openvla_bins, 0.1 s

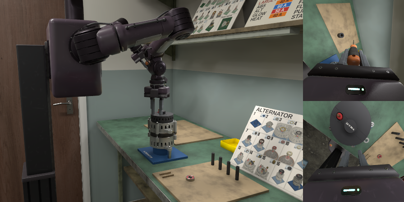R 26 53 1200, 0 99 17, 93 6 -35, 28. L -3 -199 1482, 59 71 39, 80 -59 -13, 32. Base. Camera 494, 0 -99 -17

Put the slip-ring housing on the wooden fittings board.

128 134 129 128 128 128 64 128 128 128 128 128 128 54 128 128 128
